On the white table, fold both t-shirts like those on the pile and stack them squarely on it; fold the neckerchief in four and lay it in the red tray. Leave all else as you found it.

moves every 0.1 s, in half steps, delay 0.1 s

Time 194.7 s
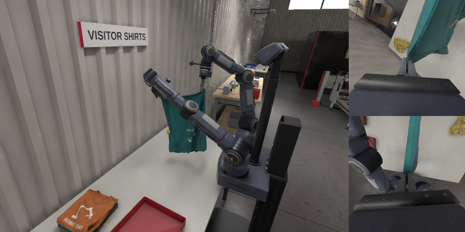C523 R547578531492599489528513595005e619557554 L487599559531576557502559419003e528595494

R493510460483532496500 L482470469508500517500e492486468
R493508460485534497500 L483468467507500519500e489486462
R493510460485534497500 L486468467508500517500e493484460
R493510460485532497500 L486468467506500516500e497484462
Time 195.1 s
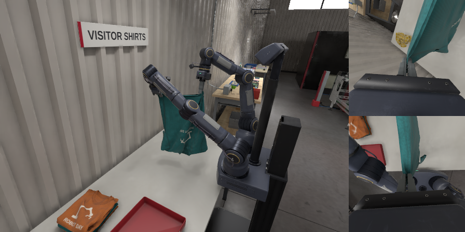C523 R544580523490598480551522583005e618557553 L483592553522576561494563423003e527591486

R494508465487528498500 L488472471506500516500
R495506468487526498500 L491472474507502514500
R496506471489524498500 L492476476507500512500
R498506474489522498500 L494478479505500511500
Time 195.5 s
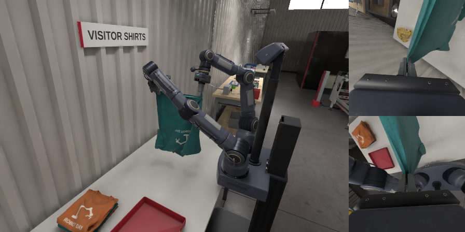C523 R543582516488596474567528569005e619556552 L480587547515576564487566426003e526589478

R497504479491518499500 L496482481503500509500
R498502484493514500500 L498484484502500508500
R500502486496510499500 L501488488503500507500
R502502489496508499500 L501490491502500504500
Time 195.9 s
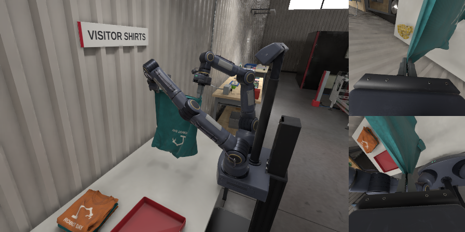C523 R541583512485594470574530559005e620556551 L479584543510575565483566427003e526588474

hold
hold
hold
hold
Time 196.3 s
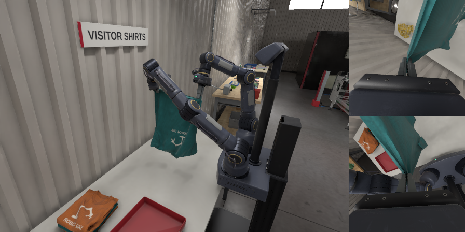C523 R541583511485594469576531558005e620556551 L479583543510575566482566427003e527587474

hold
hold
L504498501
R506500502 L506498502
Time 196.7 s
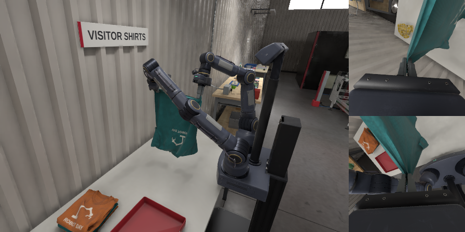C523 R541583511485594469575531558005e620556551 L479583543510575566482566427003e527587474

hold
hold
hold
hold
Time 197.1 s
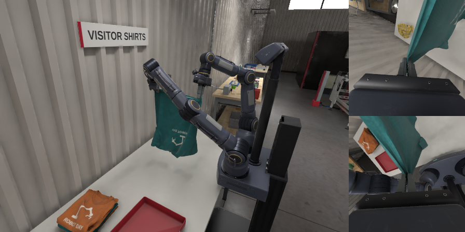C523 R542583511485594469575531558005e621556551 L479583543510575566482566427003e526587473

hold
hold
hold
hold
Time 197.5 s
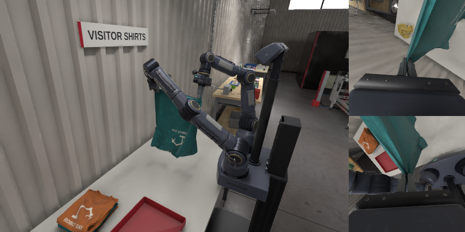C523 R542583511485594469575531558005e621556551 L479583543510575566482566427003e526587473

hold
R504498501500502500500
hold
hold
hold
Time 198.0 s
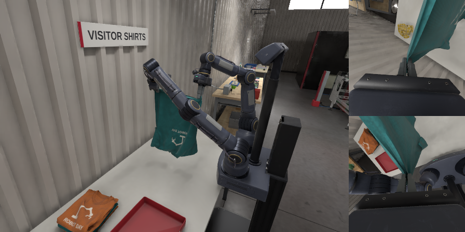C523 R542583511485594470576531557005e621556551 L479583543510575566482566427003e526587473

hold
hold
hold
hold
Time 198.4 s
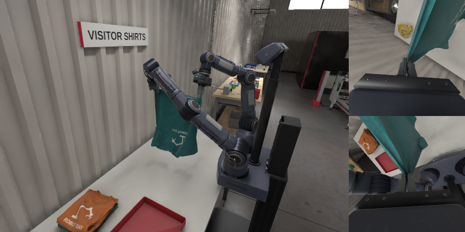C523 R542583511485594470576531557005e621556551 L479583543510575566482566427003e526587473

hold
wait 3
L505498503
R506500506 L506500506
R509500511 L508500510502500501500
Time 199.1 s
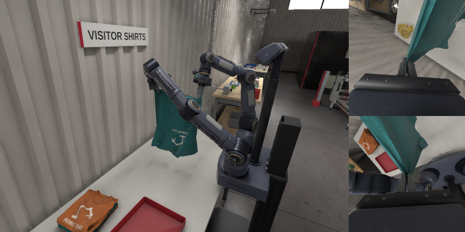C523 R542583512485594470576531557005e621556552 L479583543510575566482566427003e527587474

R512500515 L510502514
R511502517501500498500 L513502516
R513504521 L516502520503500499500
R515504524 L515502524
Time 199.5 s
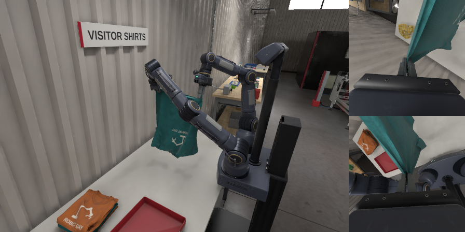C523 R543584515485594470576530557005e623556554 L481584547510574567482567428003e526588471

R517504528503500499500 L516504527
R518504531 L518504531503498499500
R519504532503500499500 L519506532
R522506536 L522506536504500501500
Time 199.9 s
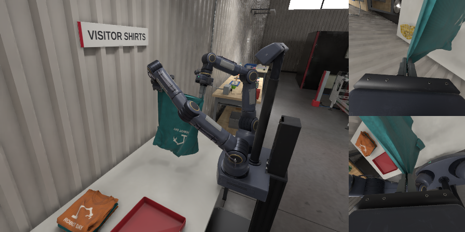C523 R547585521486595472576529558005e627555557 L484585553510573568483568429003e525589471

R524506540504500498500 L523506542504500501500
R525508545 L524506543506498499500
R527508547504500498500 L525508545e494512513
R528508548 L526508548504498501500
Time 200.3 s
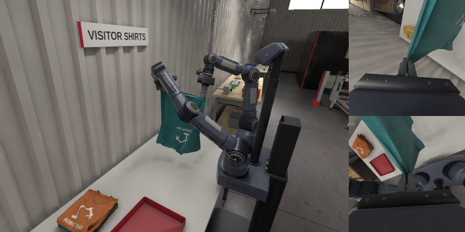C523 R551587531487596474577527558005e632555562 L488587562510571570484570431003e524590472

R529508550504500498500 L528508552506500499500
R529510553504500498500 L529510553506500499500
R528510555504500498500 L529510553506498499500
R530510556504500498500 L528508555506498499500
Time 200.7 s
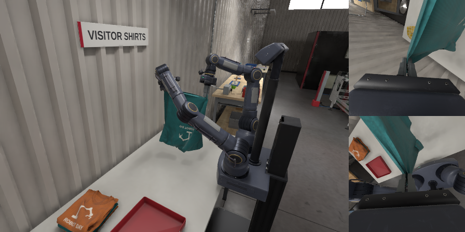C523 R557590542488596476577524559005e638555567 L494589574510568572485573433003e524592476

R531508554504500498500 L528508555506498499500
R531510554504500498500 L530510556
R531510554504500498500 L529510553506498499500
R529508553504500498500 L529508553
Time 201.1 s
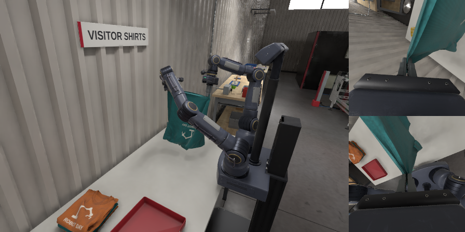C523 R563592554489597478577522560004e644556572 L500592586510566575486575435003e525592481

R529508550504500498500 L529508550506500499500
R527510549504500498500 L527508549506500499500e501512532
R525508545 L525508545504498501500e502514530
R523508542504500498500 L522508543504498501500
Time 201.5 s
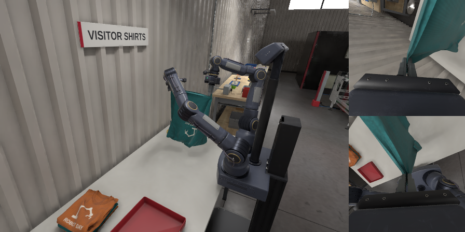C523 R568594565490598480577520560004e649557575 L505594597510563577487577438003e525594488

R522506539 L522506539506498499500
R522506536 L518504534
R519506532503500499500 L518504531504500501500
R517504528504500498500 L516504530
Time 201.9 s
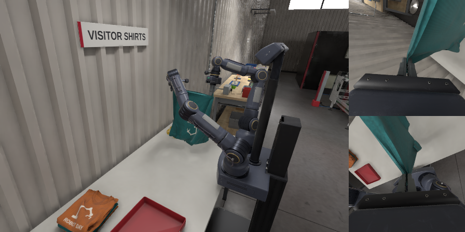C523 R572596573491598482578518561004e653559577 L509595605509561579488579440003e527596493

R515504524 L517504525503500499500
R514504522 L514502522503498499500
R514502519503500499500 L511502519
R512502515 L511502517503500499500
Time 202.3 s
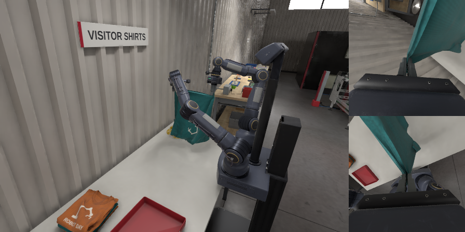C523 R575597579492598484578516561004e655559577 L512597611509560579489580441003e529596497

R508502513 L508502513
R508502510 L506502509
L505500503
hold
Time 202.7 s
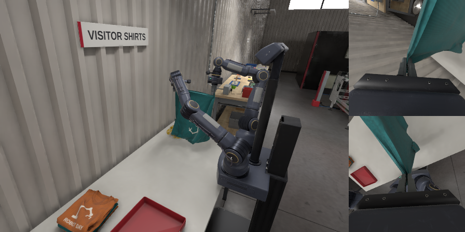C523 R576597581492598484578516561004e656559578 L513597613510559580489580442003e529597499

hold
hold
hold
hold
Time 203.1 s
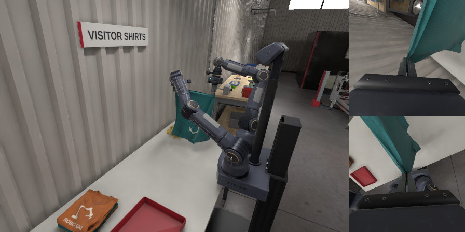C523 R576597581492598484578516561004e656559578 L513597613510559580489580442003e529597499

R499498494 L499496494
hold
L499496494
hold
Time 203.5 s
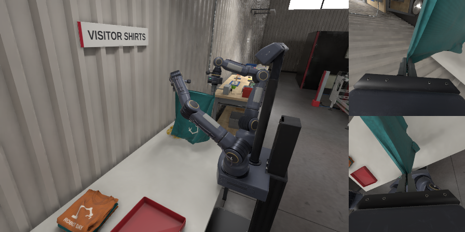C523 R576597581492598484578516561004e655559578 L513597613510559580489580442003e529597499

hold
hold
R500502493 L499502494
R499508487 L498508489
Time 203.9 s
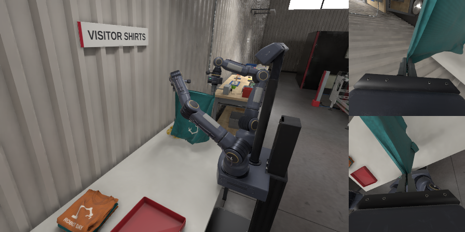C523 R576597581492598484578516561004e655559578 L513597613510559580489580442003e529597498

R497512483 L496512485500500500500
R496516481 L493516481498502499500
R494520477497500501500 L491522477
R492524473 L489526473498502499500
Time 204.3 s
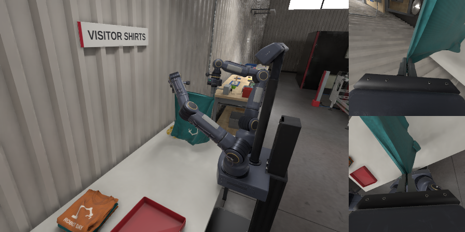C523 R574601577492598483578517561004e655559578 L511601609511560579489580441003e526598494

R489528469 L487526470498502499500
R489530466499500502500 L486528467498502499500
R486530464 L486532464497502501500
R486528464497500501500 L486530464
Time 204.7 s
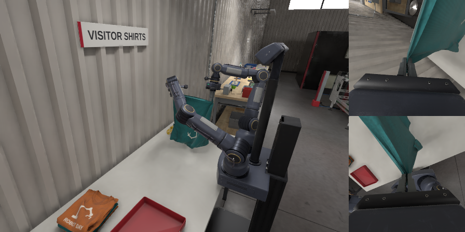C523 R571608571491598483578518561004e655559577 L508608603512561578488579440003e522600487

R485530461497500501500 L484530463497500501500e480518465
R484530463496500502500 L484528463497500501500
R484530463 L484530463496500502500
R486530464 L484530463
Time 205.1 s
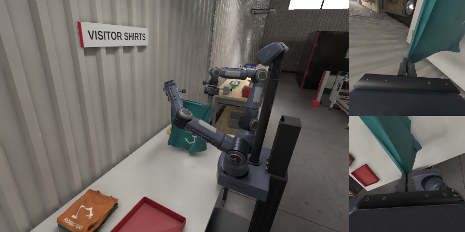C523 R568614563491598480578519560004e652558576 L504614595511563577488578438003e518603479

R487530462499500502500 L486532464497500501500
R486530464496500502500 L486530464497500501500
R484530466 L484530466
R484530466 L483530465498500503500
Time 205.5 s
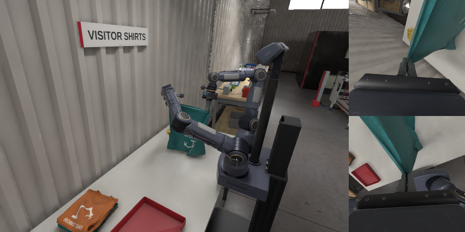C523 R564621556490597479577521560004e648557574 L500621588511564576487577437003e516606471

R486530464499500502500 L484530466496500502500
R487530465 L486530464
R487530465497500501500e477494480 L486530467497500501500
R487530465 L484530466496500502500
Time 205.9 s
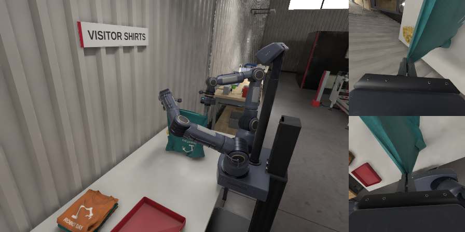C523 R560628548489597478577522560004e643556572 L497628581510566574486575435003e514608464

R487532465497500501500 L484532466
R486532467 L484532466498500503500e493520471
R486530467499500502500 L486530467e493522474
R486530467498500503500 L486530467497500501500
